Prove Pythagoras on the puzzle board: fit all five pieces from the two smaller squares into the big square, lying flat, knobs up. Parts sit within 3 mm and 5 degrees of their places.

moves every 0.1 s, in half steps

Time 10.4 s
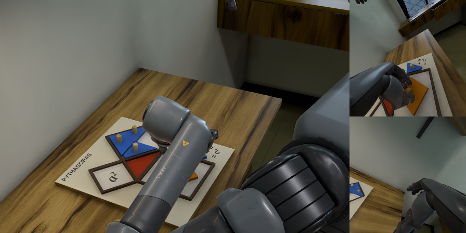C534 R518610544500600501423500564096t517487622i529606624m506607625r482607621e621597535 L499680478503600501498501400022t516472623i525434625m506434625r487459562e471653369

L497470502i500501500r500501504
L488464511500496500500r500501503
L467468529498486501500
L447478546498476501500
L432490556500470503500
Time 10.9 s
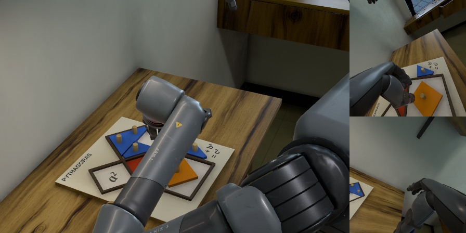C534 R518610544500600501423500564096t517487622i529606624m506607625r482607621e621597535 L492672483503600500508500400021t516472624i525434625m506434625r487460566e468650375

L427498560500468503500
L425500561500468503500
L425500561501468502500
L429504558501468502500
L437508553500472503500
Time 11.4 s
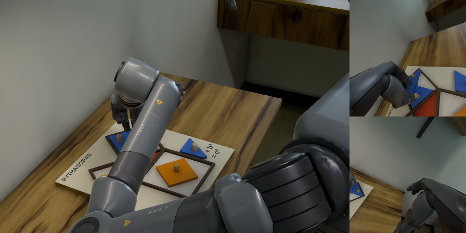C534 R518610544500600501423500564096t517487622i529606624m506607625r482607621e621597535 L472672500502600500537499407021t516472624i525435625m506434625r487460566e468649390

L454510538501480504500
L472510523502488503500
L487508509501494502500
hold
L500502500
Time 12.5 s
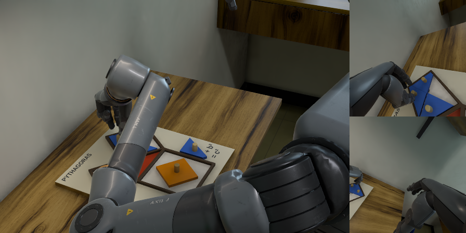C534 R518610544500600501423500564096t517487622i529606624m506607625r482607621e621597535 L464675506500600500547500412021t516472624i525435625m506434625r487460566e469649396

L498514497t500496500i500503500m500503500e498498494
L499520498t500494500i499506500m500505500
L499524498t500494500m500505500
L500522500t500494500i499506500m500505500
L500516500t500494500i499506500m500505500
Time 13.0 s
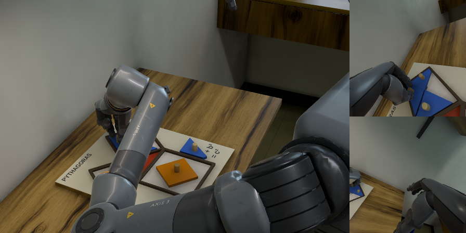C534 R518610544500600501423500564096t517487622i529606624m506607625r482607621e621597535 L464680505500600500547500411008t516465624i525441625m506441625r487460566e469650394

L500510500t500494500i499506500m500505500
Lt501500499i500501499m500505500
Lt501500499m500505500
Lt501492498i500506498m500501499
L500502500t501487497i499508498m500501498r500500498
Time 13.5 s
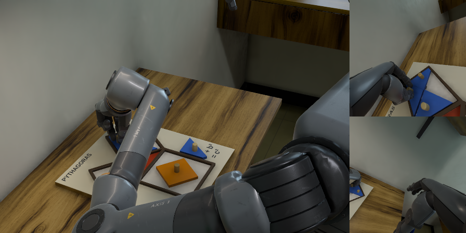C534 R518610545500600501423500564096t517487622i529606624m506607625r482607621e621597535 L464681505500600500547500411004t516465624i524443625m506445625r487460566e470651394

Lt501486496m500501498r500500497
Lt501486496i499509498m500503498r500500497
L498494501t502486496i499510497m500505498r500500497
L500482500t502485496r500500497
L503470498r500500497
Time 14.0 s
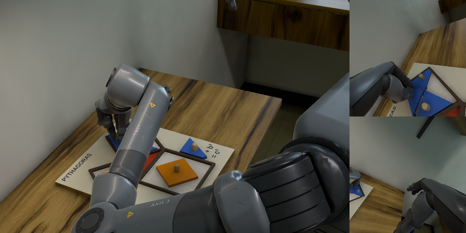C534 R518610545500600501423500564096t517487622i529606624m506607625r482607621e621597535 L464679505500600500547500412002t516463624i524443626m506445624r487460561e469650394

L514460492r500500497
L542454480t502487496i499509497m500504498
L570454467t502489496i499508497m500503498r500499498
L587472460r500499498
L596490456t502487496i499509497m500504498
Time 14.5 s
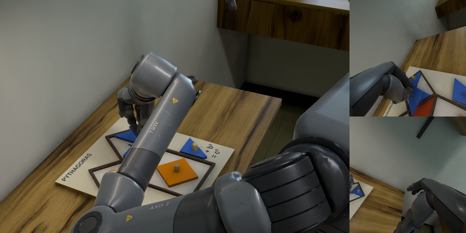C534 R518610544500600500423500564096t517487622i529606624m506607625r482607621e621597535 L480669498499600501547501412003t516463624i524443626m506444624r487459558e469650392

L601500455t503486496m500505498r500499499e507516490
L601504455i499510497e508516497
L599514456t503486495r500499499e512522499
L593526458i499510496r500499499
L568530468
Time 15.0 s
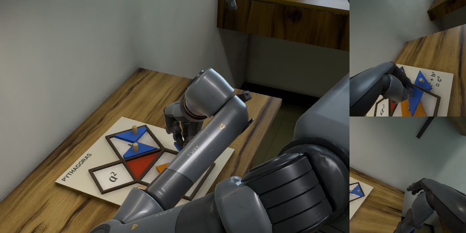C534 R518610544500600500423500564096t517487622i529606624m506607625r482607621e621598535 L506673486500600501547501412002t516463624i524444626m506445624r486457556e472656391

L545530480
L522522489
L507516495
L500510500
L498506501
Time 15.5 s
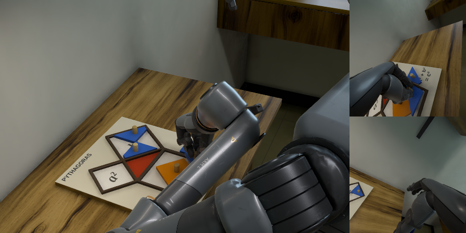C534 R518610544500600501423500564096t517487622i529606624m506607625r482607621e621598535 L510678484500600500547500412002t516463624i524444625m506445624r486457556e474659389

hold
hold
L500500500
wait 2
L500502500503494498500
L500502497508490497500
L500502497506492498500
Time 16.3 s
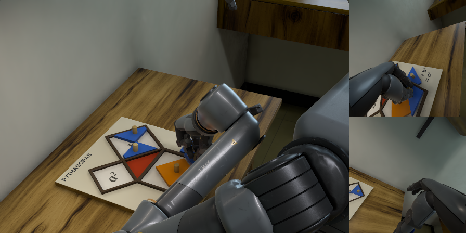C534 R518610545500600501423500564096t517487622i529606624m506607625r482607621e621598535 L510678484501600503550502413002t516463624i524444625m506445624r486457556e475660388

L500504500503496498500
L500508500502498499500
L500512500
L500512500
L500508500t502489497i499508497m500504498
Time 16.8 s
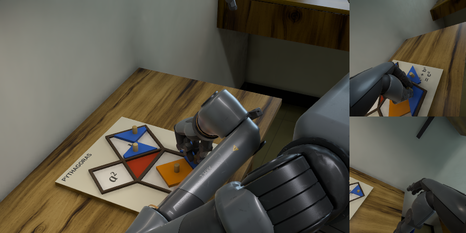C534 R518610544500600501423500564096t517487622i529606624m506607625r482607621e621598535 L510680484502600505552503415002t516463624i524443625m506444624r486457556e475661387

Lt501497499i500503499m500501499
L503504500t500501500i500499500m500499500
Lt500502500i500499500m500499500
Lt500502500i500498500m500498500
Lt500502500i500498500m500497500
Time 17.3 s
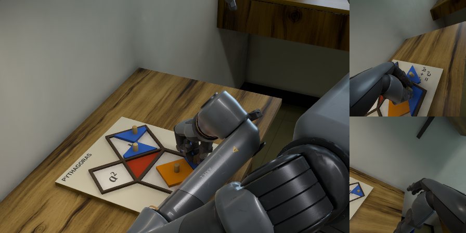C534 R518610544500600501423500564096t517487622i529606624m506607625r482607621e621598535 L510681484502600504552503415006t516465624i525441626m506443624r486457556e475661387

Lt500505500i501494499m500494500r500501502
Lt501508500i501492499m500490500r500501505
L502498499t501508499i501494499m500492500r500502506
L500490500t501504500i500498500m500498500r500502506
L498478501t501501500r500501505
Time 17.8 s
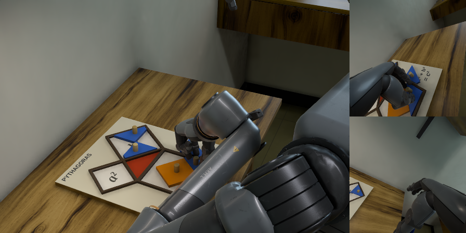C534 R518610544500600501423500564096t517487622i529606624m506607625r482607621e621598535 L510680484502600504552503414023t516473623i525434625m506433624r487460563e476661387

L499468506t500499500r500500504
L500466517498498501500t500499500
L499474543494496502500
L497486558494494502500e504480571
L497498554497494502500
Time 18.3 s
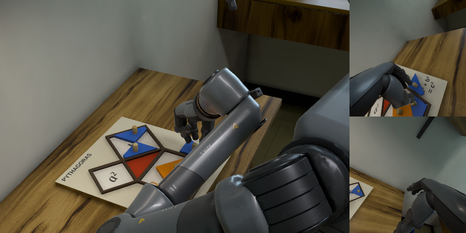C534 R518610544500600501423500564096t517487622i529606624m506607625r482607621e621597535 L510673492501600501554501416021t517472624i525434625m506434624r487460566e476658399

L497506537497496502500
L499506516
hold
L499502498
hold
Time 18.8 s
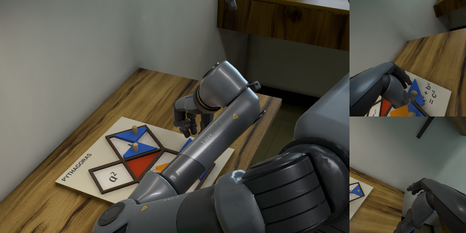C534 R518610544500600501423500564096t517487622i529606624m506607625r482607621e621597535 L509675497500600500555500417021t517472624i525434625m506434624r487460566e476657404

hold
L502500499
hold
hold
L500506500
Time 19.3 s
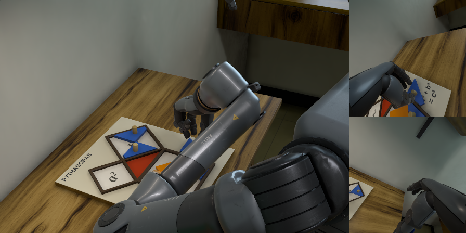C534 R518610544500600501423500564096t517487622i529606624m506607625r482607621e621597535 L509675497500600500555500417021t517472624i525434625m506434624r487460566e476657403

L500512500t500497500i500503500m500502500
L500518500t500495500i499505500m500504500
L502522499t500495500i499506500m500504500
L500520497t500495500i499506500m500504500
L499514498t500495500i499506500m500504500
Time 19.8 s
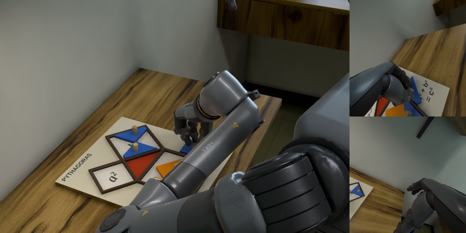C534 R518610544500600501423500564096t517487622i529606624m506607625r482607621e621597535 L509680496500600500555500417009t517466624i525441625m506439624r487460566e477659402

L500508500t500495500i499506500m500505500
L500504500t500495500i499506499m500505500
L500502500t500498499i500502499m500500499
Lt501493497i500503498m500501498r500500499
L500502500t501489496i500505498m500503498r500500497
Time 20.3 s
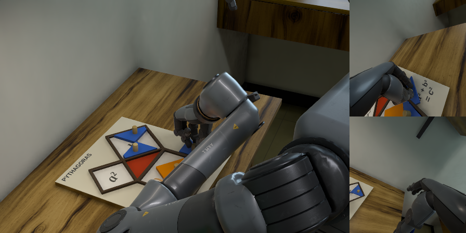C534 R518610544500600501423500564096t517487622i529606624m506607625r482607621e621597535 L509681497500600500555500417004t517463623i524445625m506441624r487460566e477659401

Lt501488496i500506498m500505498
L500498500r500500497
L500492500r500500497
L500482500r500500497
L500470500r500500497
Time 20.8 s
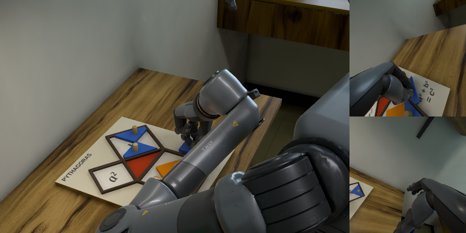C534 R518610544500600501423500564096t517487622i529606624m506607625r482607621e621597535 L509678497500600500556500417002t516462623i524446624m506441624r487460561e477659402

L498464497
L486470483r500499497
L470480465
L449492443500502500500e475494427
L434498425t502490497r500499499e473490401
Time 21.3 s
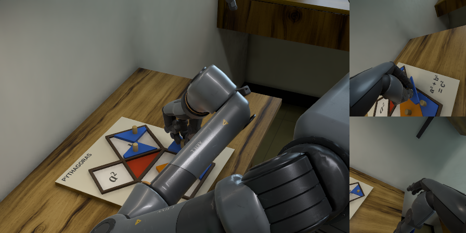C534 R518610545500600500423500564096t517487622i529606624m506607625r482607621e621597535 L501673487500600500555500416002t516462623i524446624m506441624r487459558e474657395

L429498418e481490388
L434500422e491488391
L451510442
L467518464
L484518484
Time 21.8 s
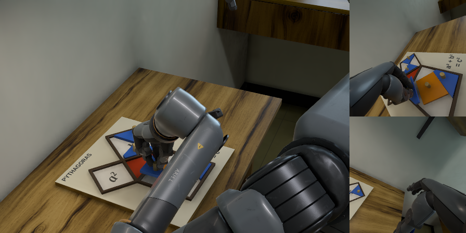C534 R518610544500600501423500564096t517487622i529606624m506607625r482607621e621598535 L487675472500600500555500416002t517462623i524446624m506441624r487458557e472654369

L494516495
L500510500
L500506500
hold
L500502500
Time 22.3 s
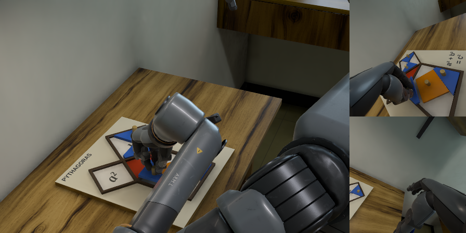C534 R518610544500600501423500564096t517487622i529606624m506607625r482607621e621598535 L487677471500600500555500416002t517462623i524446624m506441624r487458557e472655368

hold
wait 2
L503500500502502499500
L504502499
L504506499503500500500
L503508500
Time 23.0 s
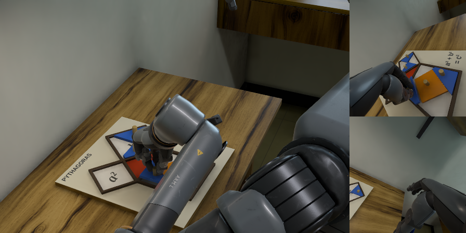C534 R518610544500600501423500564096t517487622i529606624m506607625r482607621e621598535 L488678471500600501554501416002t517462623i524446624m506441624r487458557e473655367

L502510499
L500510500
L500510500
L500508500t501493498i500503499
L499506498t500498499i500501499m500502499
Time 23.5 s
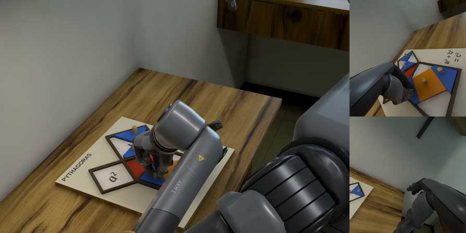C534 R518610544500600501423500564096t517487622i529606624m506607625r482607621e621598535 L488680472500600502554501416002t517462623i524446624m506441624r487458557e473656366

Lt500501500i500499500m500499500
Lt500501500i500499500m500498500
Lt500501500i500498500m500498500
Lt500502500i500497500m500497500
Lt500506500i501492500m500494500r500501501
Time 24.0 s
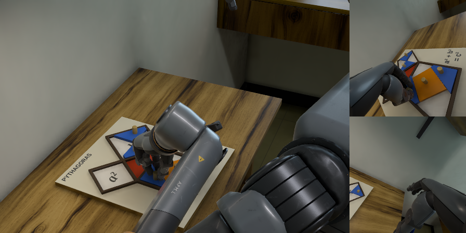C534 R518610544500600501423500564096t517487622i529606624m506607625r482607621e621598535 L488681471500600502554501416008t517465623i524442624m506438624r487458557e474656366

Lt500507500i501489500m500494500r500501505
Li501493500m500497500r500501505
L500492500m500500501r500501506
L500482500r500501505
L497472507
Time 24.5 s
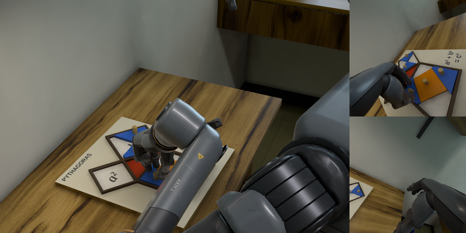C534 R518610544500600501423500564096t517487622i529606624m506607625r482607621e621598535 L488678471500600502554501416021t517471623i525434624m506434625r487460565e473656366

L493464515r500500502
L479468542
L464480570499498498500r500500501
L455492589497498500500
L453502593
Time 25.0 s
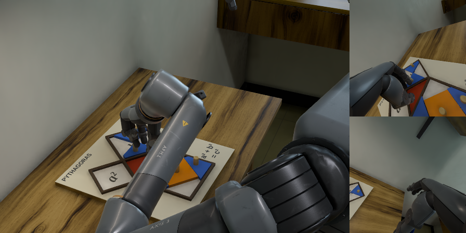C534 R518610545500600501423500564096t517487622i529606624m506607625r482607621e621597535 L479673488501600500555500416021t517472623i525434624m506434625r487460567e470654381

L462508574e495486558
L475510547
L486506522501500502500
L495504506
hold
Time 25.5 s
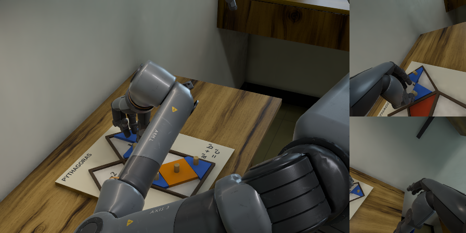C534 R518610544500600501423500564096t517487622i529606624m506607625r482607621e621598535 L474674497500600500555500416021t517472623i525434624m506434625r487460567e469651391

hold
L500502500
hold
hold
hold
L500506500
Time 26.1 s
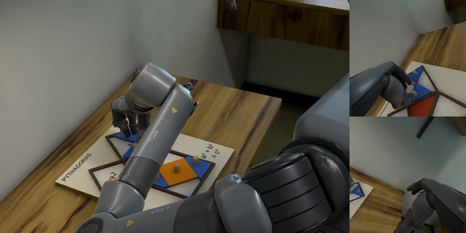C534 R518610544500600501423500564096t517487622i529606624m506607625r482607621e621598535 L474675497500600500555500416021t517472623i525434624m506434625r487460567e469652390

L499516498t500498500i500502500m500504499
L499522498t500496500i500504500m500506499
L499524498m500505500
L500522500t500496500i500504500m500504500
L500516500t500497500i500504500m500504500
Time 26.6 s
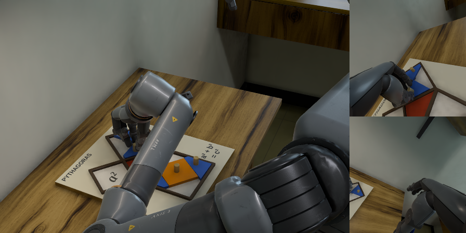C534 R518610544500600501423500564096t517487622i529606624m506607625r482607621e621598535 L474681497500600500555500416011t517467623i525439624m506441624r487460567e470654389

L500510500t500497500i500504500m500505500
Lt500497500i500504500m500505500
L500502500t500496500i500504500m500505500
Lt500499500i500501500m500501500
Lt501494498i500502499m500502498r500500498
Lt501490496i500504498m500503497r500500497
L500500500t501489496m500504497r500500497
L500492500i500506498m500505498r500500497
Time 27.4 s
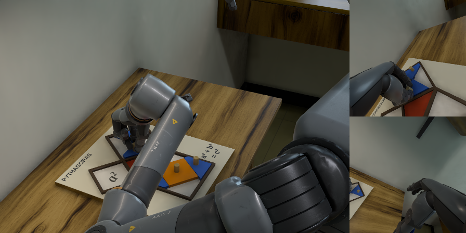C534 R518610544500600501423500564096t517487622i529606624m506607625r482607621e621598535 L474682497500600500555500416003t517463623i524442624m506446624r487460564e471654389

L502482499r500500497
L503472498r500500497
L509468496r500500497
L531478488
L553492477r500499497
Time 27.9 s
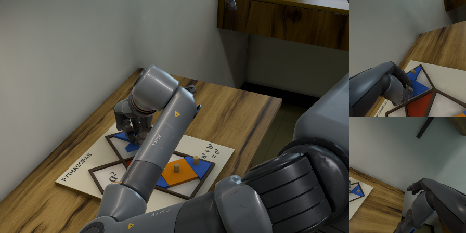C534 R518610545500600501423500564096t517487622i529606624m506607625r482607621e621598535 L477676496500600500555500416002t517463623i524442624m506446624r487460560e470653390

L563502472
L562506470e506510491
L550508477r500499499
L531510485
L515510494
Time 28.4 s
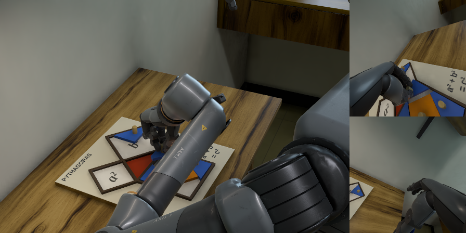C534 R518610544500600501423500564096t517487622i529606624m506607625r482607621e621598535 L491677489500600500555501417002t517463623i524442624m506446624r487458557e472656387

hold
L500502500
hold
hold
L500500500
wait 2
L502500499504498502500
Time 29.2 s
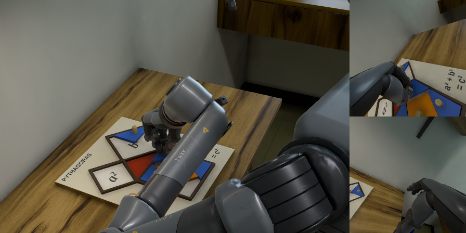C534 R518610544500600501423500564096t517487622i529606624m506607625r482607621e621598535 L492678489500600500555500416002t517463623i524442624m506446624r487458557e472657387

L502502499505496504500
L500506497505496504500
L500508497
L500510500
L500512500
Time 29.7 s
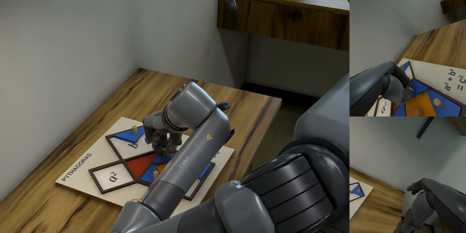C534 R518610544500600501423500564096t517487622i529606624m506607625r482607621e621598535 L492680489498600503557504418002t517463623i524442624m506446624r487458557e473658386

L500510500
L500508500t501493498i500505498m500502499r500499500
L500506500t500498500i500502500m500501500
L498504501t500501500i500499500m500499500r500501500
Lt500501500i500499500m500499500r500501500
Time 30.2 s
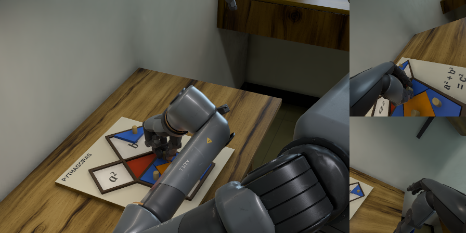C534 R518610544500600501423500564096t517487622i529606624m506607625r482607621e621597535 L492682489498600503557504418005t517465623i525441625m506446624r487458557e473658385

Lt500501500i500498500m500498500
Lt500502500i500497500m500497500
Lt500506500i501494500m500491500r500500502
Lt500507500m500491500r500501505
Lt500505500r500502506
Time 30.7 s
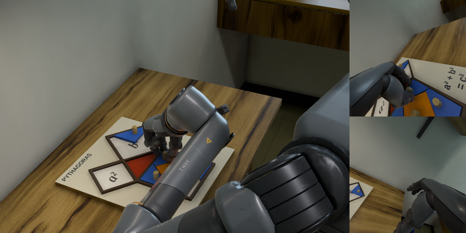C534 R518610544500600501423500564096t517487622i529606624m506607625r482607621e621598535 L492682489498600503557504418019t516471623i525435625m506437624r487459560e473659385

L500492500t500501500r500501506
L501482502r500500505
L500470503
L494464509500498500500
L481466528499494498500
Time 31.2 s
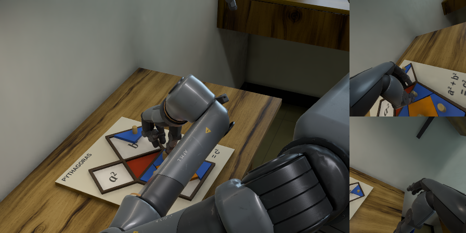C534 R518610544500600501423500564096t517487622i529606624m506607625r482607621e621598535 L491675491498600503558504419020t517471623i525434625m506435624r487460566e472657388

L464472550499490498500
L452484567497486500500
L445496574496486498500e501474563
L446502573498486497500e503474559
L450504568499486498500e507478554
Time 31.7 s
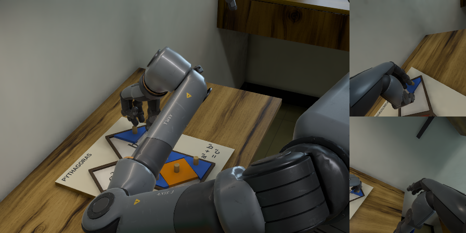C534 R518610545500600501423500564096t517487622i529606624m506607625r482607621e621597535 L477673509500600500568500426020t517471623i525434625m506435624r487460566e473651404

L463508551500490500500
L478510531500494500500t500501500
L488508514
L495504503503498500500
L500502500
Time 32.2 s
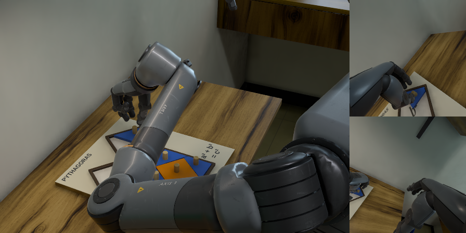C534 R518610544500600501423500564096t517487622i529606624m506607625r482607621e621597535 L473675515500600500571500429021t516472623i525434625m506435624r487460566e474649410

L502502499
hold
hold
L499508498
L499514496t500498500i500503500m500502500
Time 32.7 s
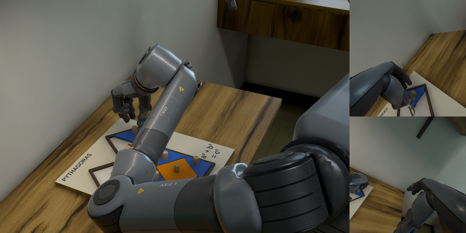C534 R518610544500600501423500564096t517487622i529606624m506607625r482607621e621597535 L473676515500600500571500429021t516472623i525435625m506435624r487460566e474650410

L500520497t500496500i500505500m500504500
L500524500
L500522500t500496500i500505500m500504500
L500514500t500497500i500505500m500504500
L500508500t500497500i500505500m500504500
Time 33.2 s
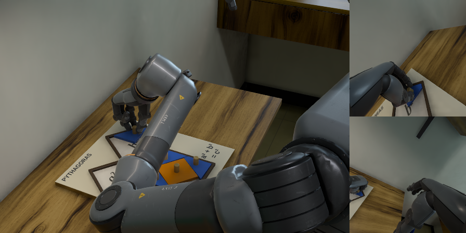C534 R518610544500600501423500564096t517487622i529606624m506607625r482607621e621597535 L473681515500600500571500429008t517467623i524442625m506441624r487460566e475652409

Lt500497501i499505500m500504501
Lt500496501i499506500m500504501
Lt500501500i500501500m500505500
Lt501495498i500503498m500501498
Lt501490496i500504497m500502497r500500498
